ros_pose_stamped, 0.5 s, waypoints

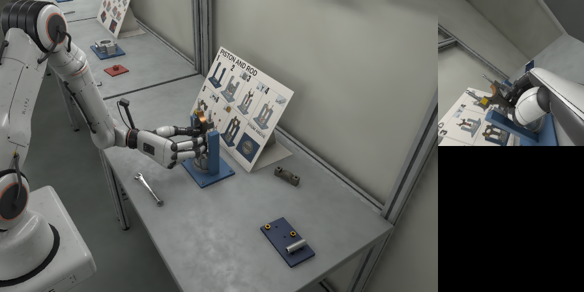R 624 89 132, 98 -15 -10, -16 -99 -7, 14, tips 21 48 176, 33 84 178, 8 83 177, -14 61 80, -31 59 72. Base. Camera 127 -633 778, 49 62 -62, 78 -62 0
pose: {position: {x: 0.6238, y: 0.0887, z: 0.1321}, orientation: {x: 0.738, y: -0.081, z: 0.669, w: 0.028}}
gripper: {position: 0.0141}
thumb: {thumb_x: 0.0209, thumb_y: 0.0481, thumb_z: 0.1759}
index: {index_x: 0.0329, index_y: 0.0842, index_z: 0.1777}
middle: {middle_x: 0.0079, middle_y: 0.0829, middle_z: 0.1771}
ring: {ring_x: -0.0143, ring_y: 0.0611, ring_z: 0.0796}
little: {little_x: -0.0310, little_y: 0.0592, little_z: 0.0725}
base: {forward: 0.0000, left: 0.0000, turn_left: 0.000}

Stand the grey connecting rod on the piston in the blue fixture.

pose: {position: {x: 0.6230, y: 0.0862, z: 0.1264}, orientation: {x: 0.736, y: -0.079, z: 0.672, w: 0.030}}
gripper: {position: 0.0000}
thumb: {thumb_x: 0.0250, thumb_y: 0.0842, thumb_z: 0.1610}
index: {index_x: 0.0301, index_y: 0.0644, index_z: 0.1698}
middle: {middle_x: 0.0074, middle_y: 0.0666, middle_z: 0.1690}
ring: {ring_x: -0.0145, ring_y: 0.0615, ring_z: 0.0792}
little: {little_x: -0.0305, little_y: 0.0591, little_z: 0.0726}
